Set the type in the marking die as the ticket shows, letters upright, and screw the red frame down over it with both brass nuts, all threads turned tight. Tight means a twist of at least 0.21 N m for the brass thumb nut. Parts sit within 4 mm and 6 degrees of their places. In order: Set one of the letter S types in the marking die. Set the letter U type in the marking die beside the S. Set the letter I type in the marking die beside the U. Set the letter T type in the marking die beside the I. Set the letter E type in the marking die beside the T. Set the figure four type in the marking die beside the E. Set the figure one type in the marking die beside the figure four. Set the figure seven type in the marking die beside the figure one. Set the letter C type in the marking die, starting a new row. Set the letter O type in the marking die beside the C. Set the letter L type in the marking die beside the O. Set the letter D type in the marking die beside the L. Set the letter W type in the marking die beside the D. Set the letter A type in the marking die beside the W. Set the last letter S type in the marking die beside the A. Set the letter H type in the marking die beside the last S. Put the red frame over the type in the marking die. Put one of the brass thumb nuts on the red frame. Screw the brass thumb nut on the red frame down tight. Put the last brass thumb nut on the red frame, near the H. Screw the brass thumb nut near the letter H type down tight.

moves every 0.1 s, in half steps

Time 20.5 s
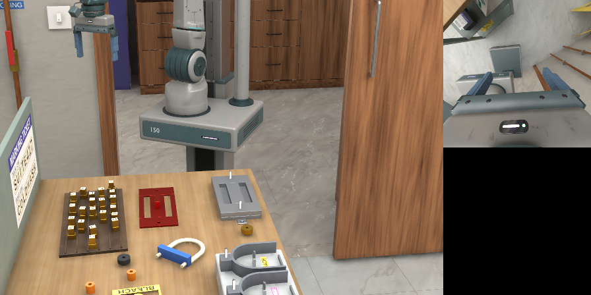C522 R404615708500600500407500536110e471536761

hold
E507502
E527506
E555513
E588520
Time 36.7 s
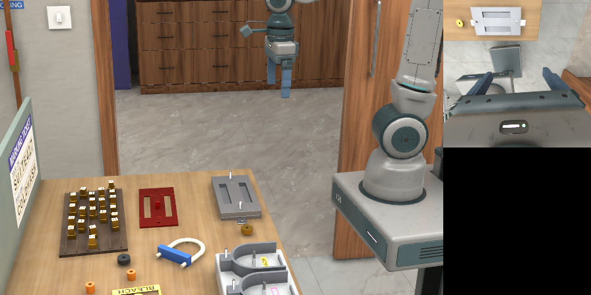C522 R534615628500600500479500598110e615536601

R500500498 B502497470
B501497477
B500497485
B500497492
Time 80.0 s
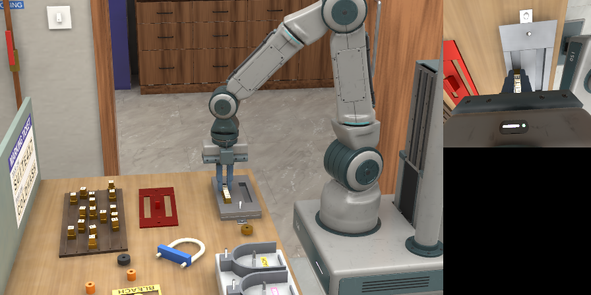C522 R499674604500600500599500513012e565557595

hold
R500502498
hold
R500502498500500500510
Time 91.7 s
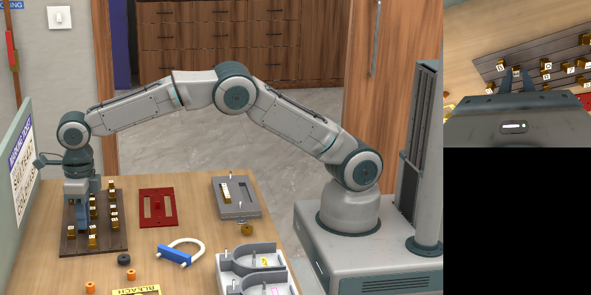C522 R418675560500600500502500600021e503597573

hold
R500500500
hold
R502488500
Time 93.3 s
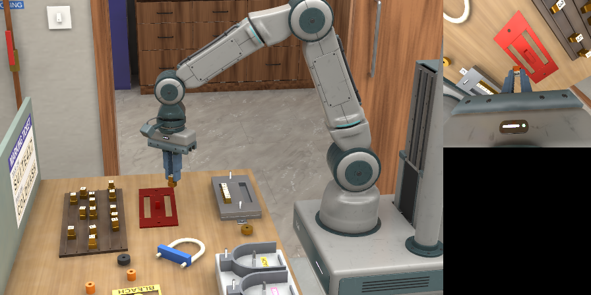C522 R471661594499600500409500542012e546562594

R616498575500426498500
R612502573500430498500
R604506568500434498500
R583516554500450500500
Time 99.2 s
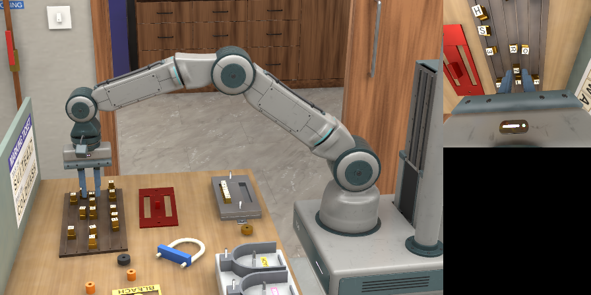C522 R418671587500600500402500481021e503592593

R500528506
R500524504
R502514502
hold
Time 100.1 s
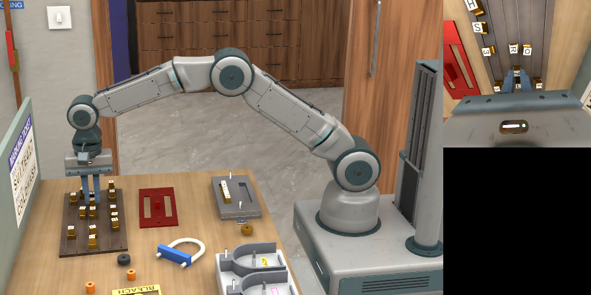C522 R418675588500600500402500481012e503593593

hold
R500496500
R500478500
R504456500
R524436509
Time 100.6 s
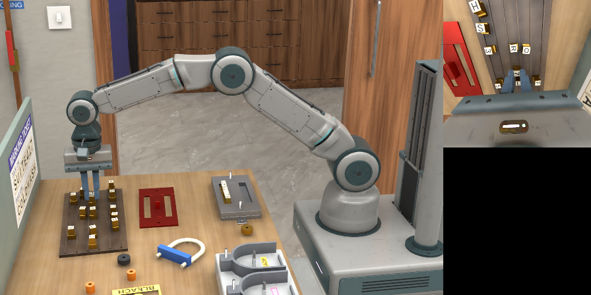C522 R418670588500600500402500481012e504592593

R550432517500502500500
R581450528
R605478534500502498500
R619496541500502498500e594424508
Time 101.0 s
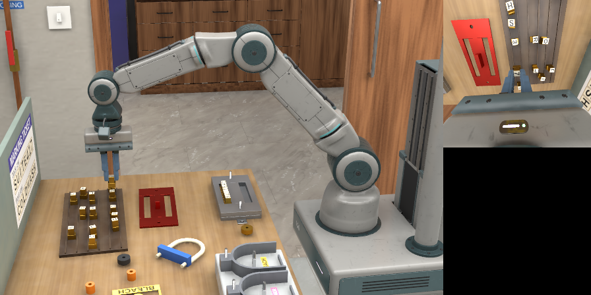C522 R433661593499600500402499482012e517578596

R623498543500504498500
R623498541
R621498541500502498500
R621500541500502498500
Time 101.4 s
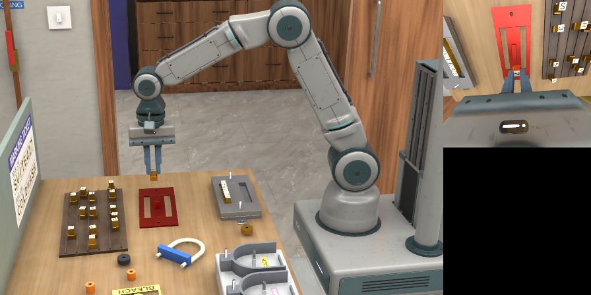C522 R458661602500600500401500484012e537565597

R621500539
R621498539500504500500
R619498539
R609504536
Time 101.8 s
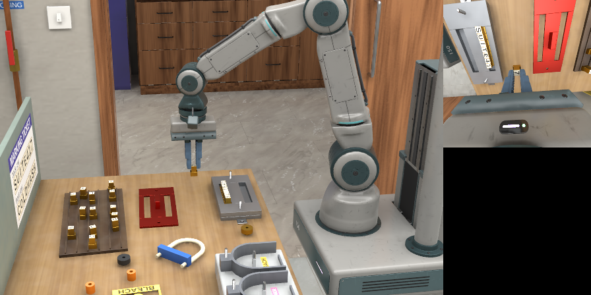C522 R482661610499600500401499486004e558558598

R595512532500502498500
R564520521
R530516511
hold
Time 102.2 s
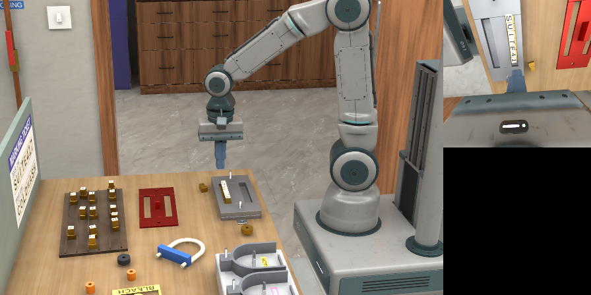C522 R497664615499600500401499487000e568557598

hold
hold
R488506504480494496530
R474510509458488493500
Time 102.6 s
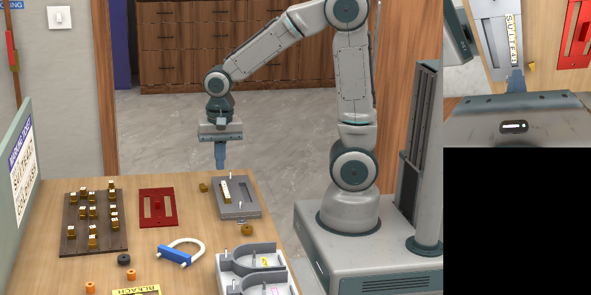C522 R496664615501600496401500486000e566557598

R464512517444484491500
R464510515442482489500
R466508513442482487500
R466508515442482485500
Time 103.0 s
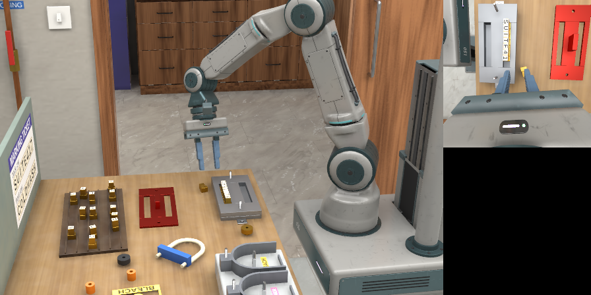C522 R489666618512590458404501474030e545563608

R470506515446484485500
R476504513454486485500
R486502508472492491500
R494500504488496496500
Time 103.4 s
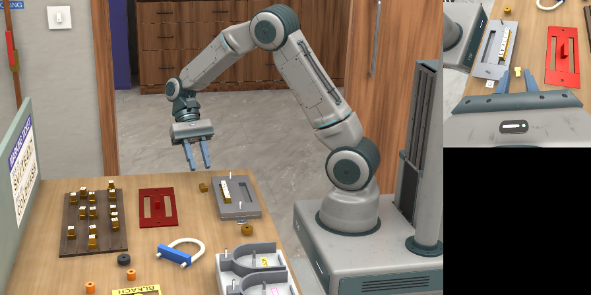C522 R483667621525571435407500464030e529574621

hold
R500500500500500500500
hold
hold
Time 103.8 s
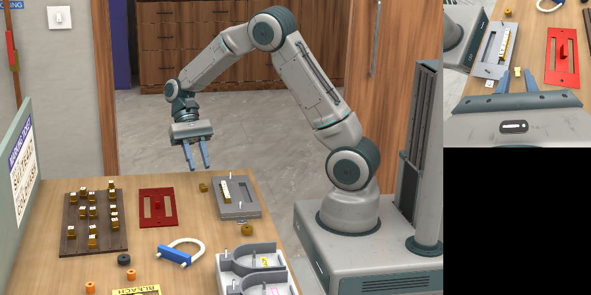C522 R483667621526570434407500464030e528575621

hold
R502520494502500500494
R504538490
R504546488
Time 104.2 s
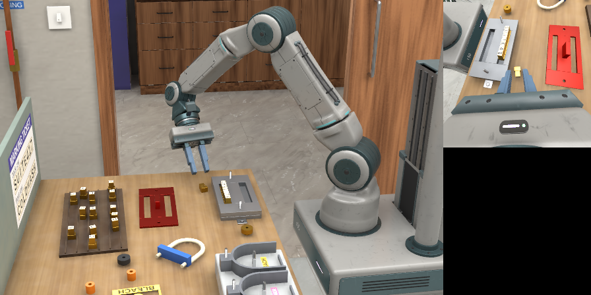C522 R484671620526571434407500464024e527575621

R502540492
R502532494
R502526494
R502516496
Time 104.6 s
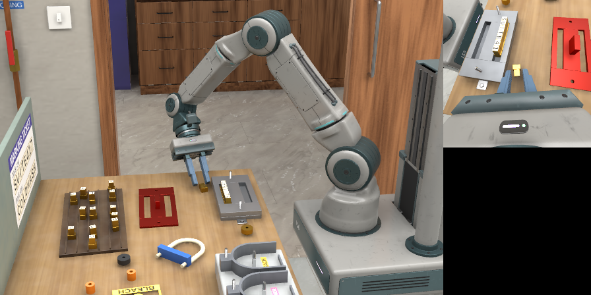C522 R484678618526571434407500464024e525578623

hold
R500500500
hold
R500500500500500500476
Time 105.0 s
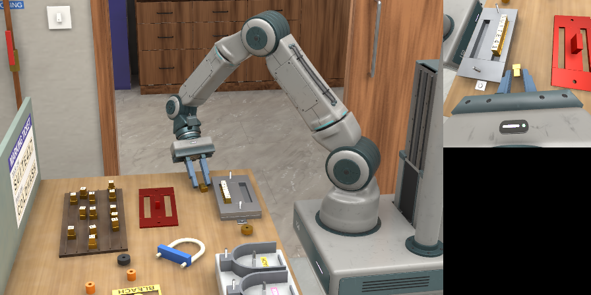C522 R484679618526571434407500464024e524578623

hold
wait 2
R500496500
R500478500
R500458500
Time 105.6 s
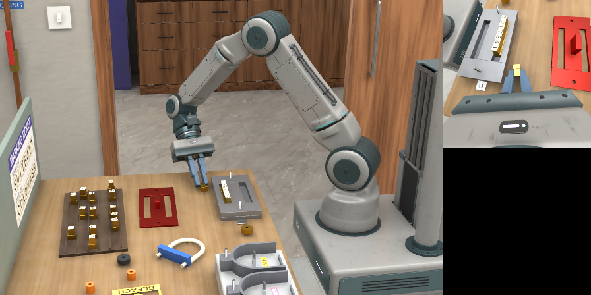C522 R484677618526571434407500464012e525577622

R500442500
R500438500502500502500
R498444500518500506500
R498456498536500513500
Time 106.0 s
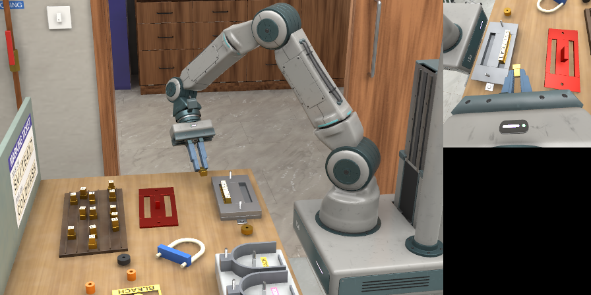C522 R484666618524574438407500464012e532571618

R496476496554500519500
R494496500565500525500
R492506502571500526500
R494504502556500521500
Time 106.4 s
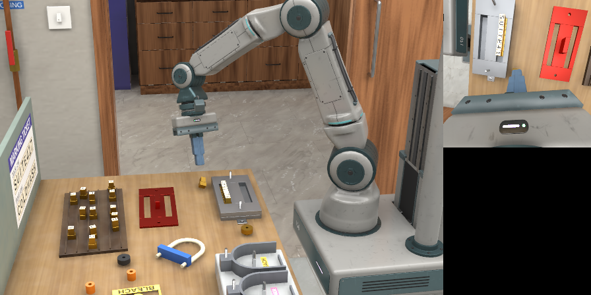C522 R483663618510596475407501464000e547562605

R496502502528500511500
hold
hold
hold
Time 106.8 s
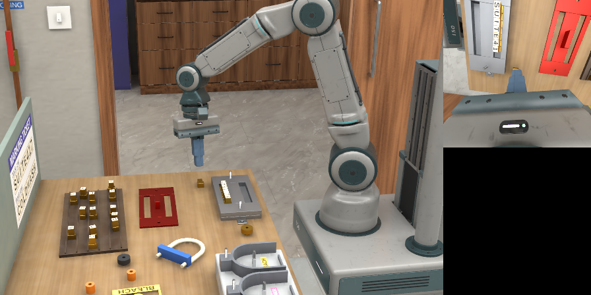C522 R482664618505599487406500465000e551560602

R502506508484506494524
R502514516466510489500
R500520522456514487500
R499518522454514487500
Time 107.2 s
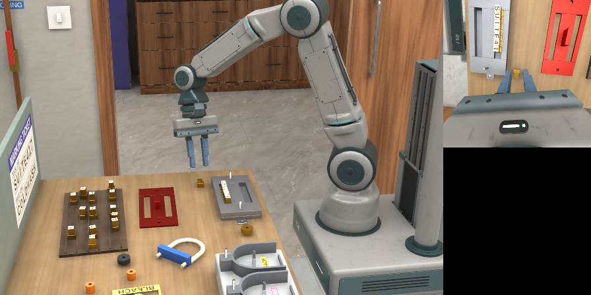C522 R483666621510594468405500470024e544563608

R500516520452514487500
R498516522452514489500
R498514520456512491500
R500510518462510493500
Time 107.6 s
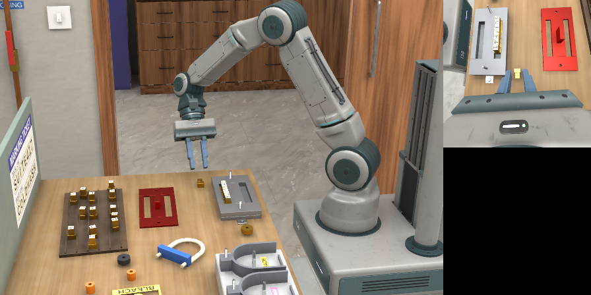C522 R482669625513578439402500479024e533571620

R500506512476508495500
R500502504490504498500
hold
hold
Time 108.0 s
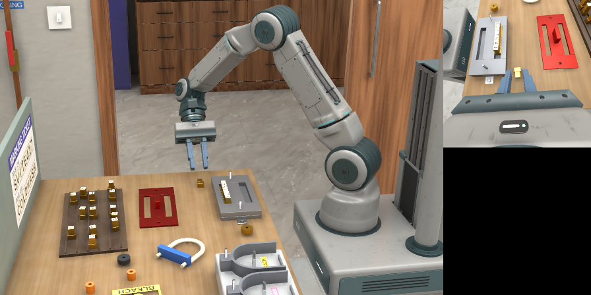C522 R482670626512571430402500483024e530575625

hold
hold
hold
R502516498
R502532494500502500500
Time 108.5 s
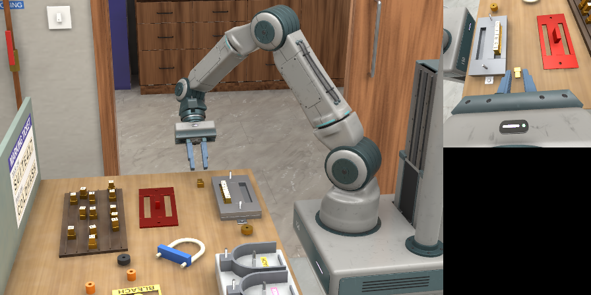C522 R482671626512571430402500482024e530575625

R502536492
R502530494500502500500
R500524494
R500522496
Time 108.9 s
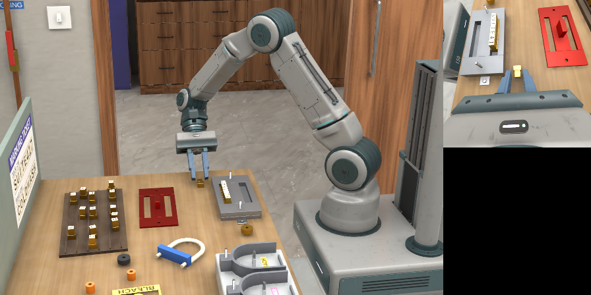C522 R483677625511571430401500484024e528577627

R500514496
hold
hold
R500500500500500500476
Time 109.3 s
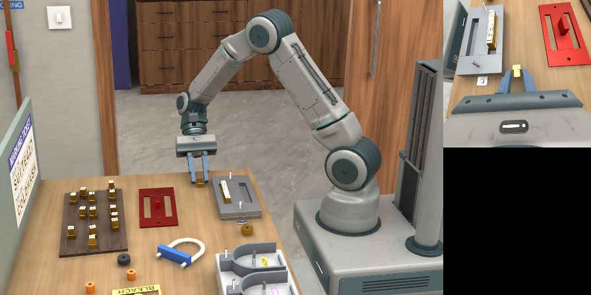C522 R483679625511571430401500484024e527578627

hold
hold
hold
hold
hold
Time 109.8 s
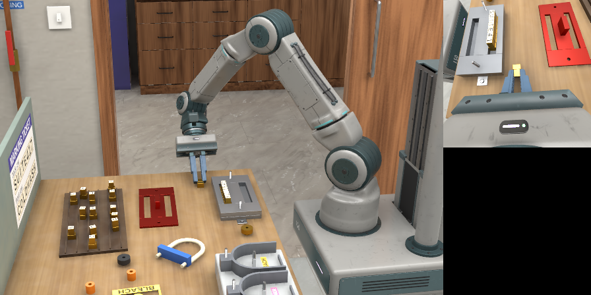C522 R483679625511571430401500484012e527578627

R500490500506500502500
R498480500516500502500
R496478498530500505500
R494486498540500507500
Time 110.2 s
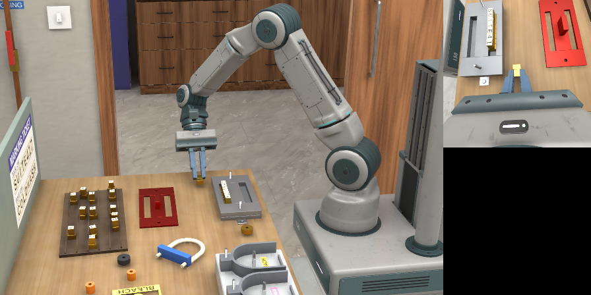C522 R482676624509580441401500484012e531573622

R494490498548500507500
R494492498550500507500
R494492498550500507500
R494494500548500507500
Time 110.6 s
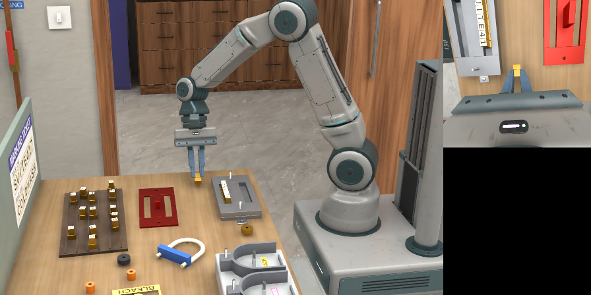C522 R481675624505595468401500484012e539566610

R494494500548500507500
R492496500548500507500
R492496500550500507500
R494496500550500507500
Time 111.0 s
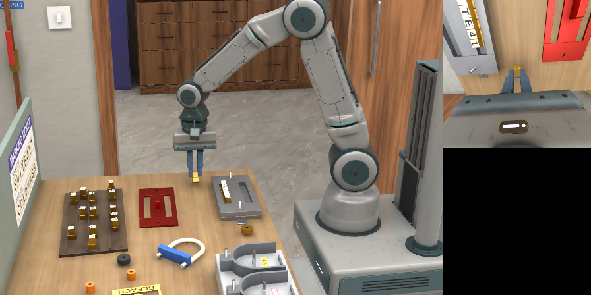C522 R480674624500600502401500484012e546562601

R494496500548500507500
R494498502548500507500
R492500502550500507500
R494500502550500507500
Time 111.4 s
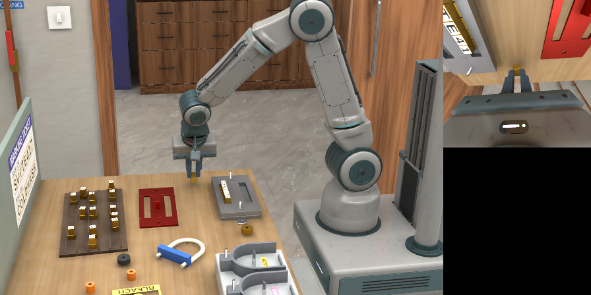C522 R478674624495594535401501484012e547561593

R492500502550500509500
R494500504548500509500
R494502502542500507500e469520443
R494506502534500505500
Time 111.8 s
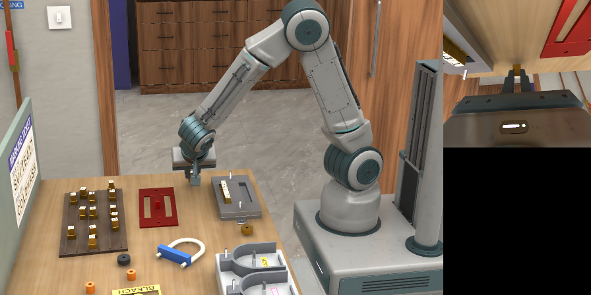C522 R477674624490575565401500484012e542564582

R496512500520500504500
R498514502508500502500
hold
R500504500
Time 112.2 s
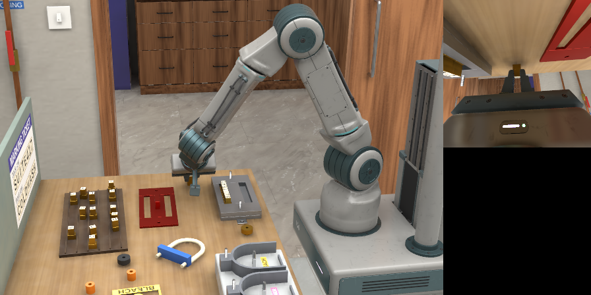C522 R476676625489571570401500484012e538567577

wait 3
R502502500
hold
hold
R500502500500500500510
R500502500500500500509
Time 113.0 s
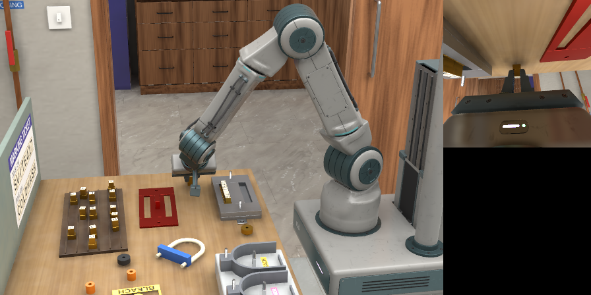C522 R477676624488570570401500484022e538567577

hold
hold
R500492498
R502478490
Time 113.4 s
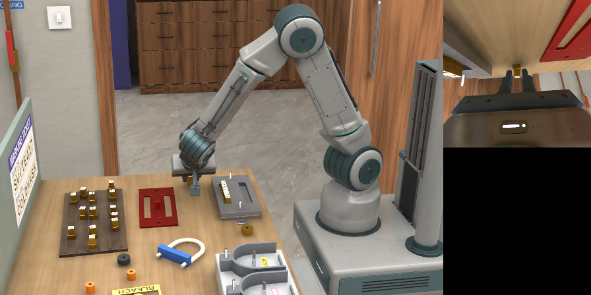C522 R476676624488570570401500484021e538567577

R502464488496500498500
R502454492490500498500
R500464500472500495500
R500484500450500491500
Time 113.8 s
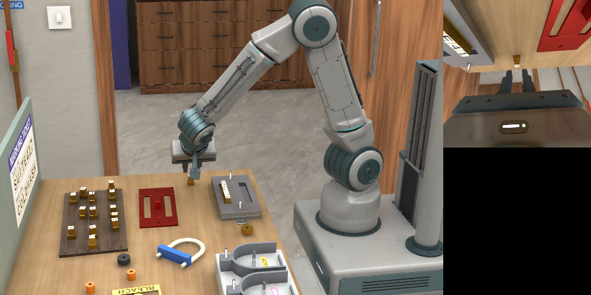C522 R477668623490580560401500484021e546563583

R500500500436502489500
R500504500430502490500
R500504498432500490500
R500502496434500491500
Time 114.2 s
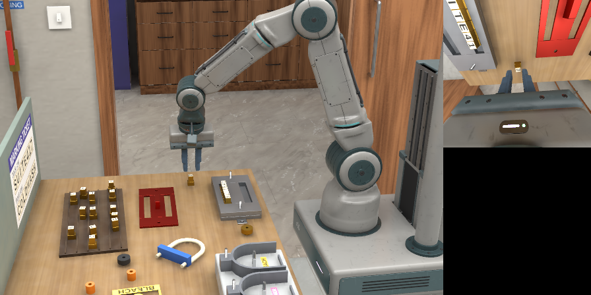C522 R477669623498598517401500485021e549561594

R498502496450498493500
R498500496474498497500
hold
hold
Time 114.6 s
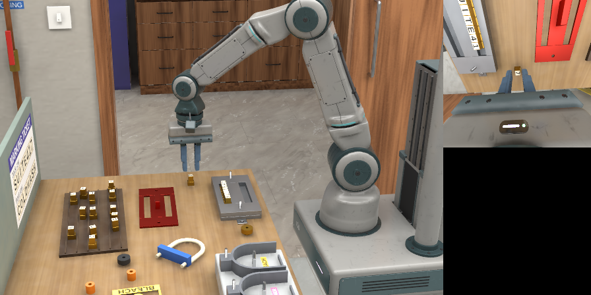C522 R477669622500600500401500484021e546562599

hold
hold
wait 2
R498510512
R496520522498498500500
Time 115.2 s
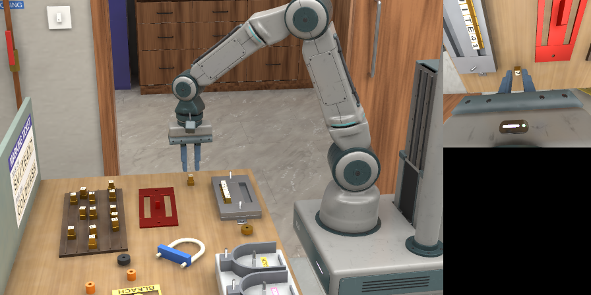C522 R477669623500600501401500484021e546562599

R496528522498496500500
R498528514
R500528506
R500524504
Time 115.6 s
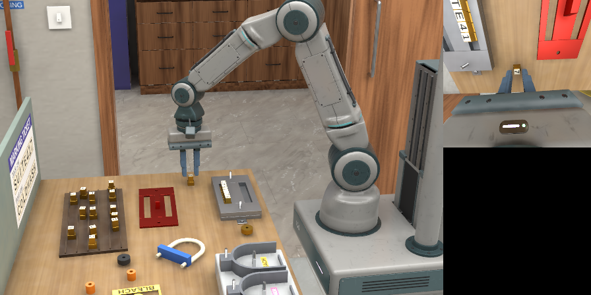C522 R476675626500600500402500482021e542564600

R500516502
hold
hold
hold
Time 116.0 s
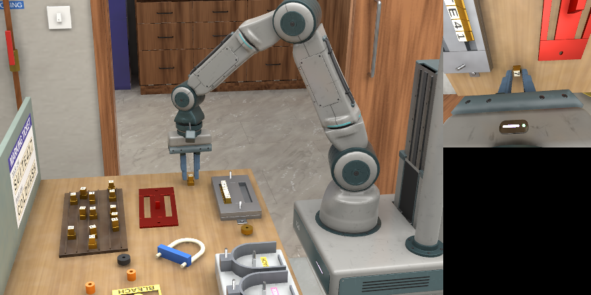C522 R476677626500600500402500482021e540564601

R500498500500500500479
hold
hold
R500500500
R500490500
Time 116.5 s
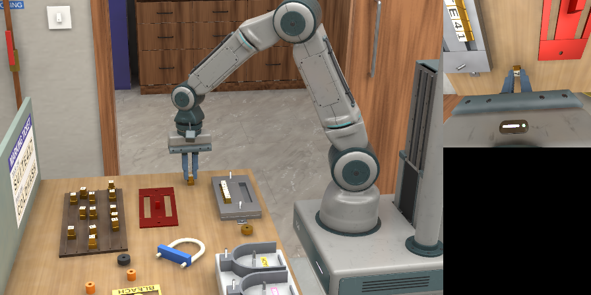C522 R476677626500600500402500482012e540564601

R500472500
R506450496
R516432490
R536432481500502500500
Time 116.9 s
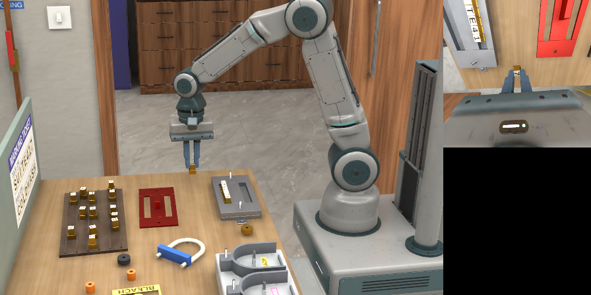C522 R478666625500600500402500482012e547562600

R565450467500506500500
R581478460500508500500
R581500458500506498500
R563516467500504498500
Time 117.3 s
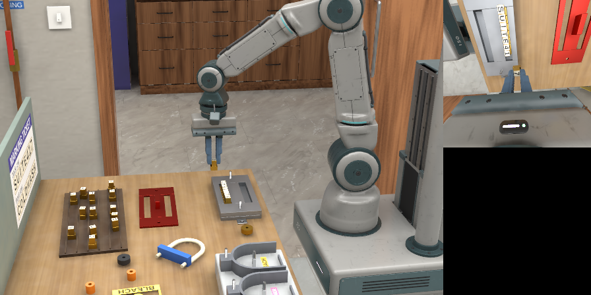C522 R494662617500600500401500487012e564557598

R540526479
R520524490
R506514496
hold
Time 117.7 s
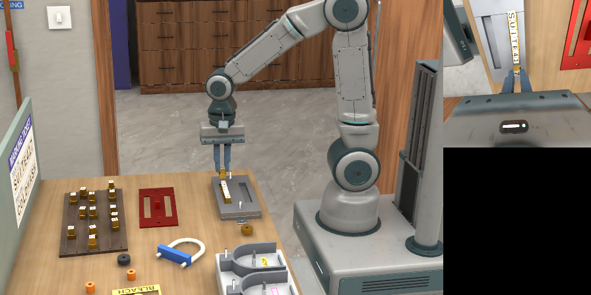C522 R498666615500600500401500487012e567557598

R500500500
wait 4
R500512500
R500522500
R500524498
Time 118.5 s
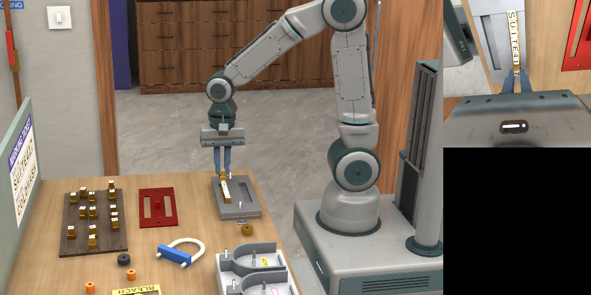C522 R498668615500600500401500487012e566557598

R500520498
R502518498
R500518500
R500518502
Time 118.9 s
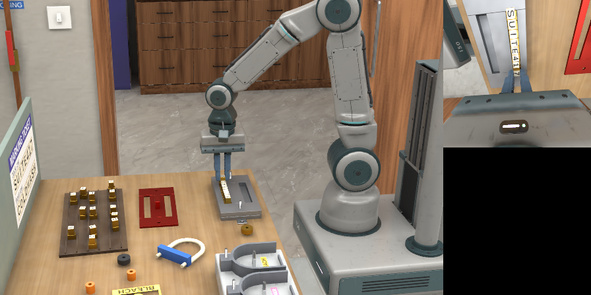C522 R498672615500600500401500487012e563557598

R500518502
hold
hold
R500504500500500500510
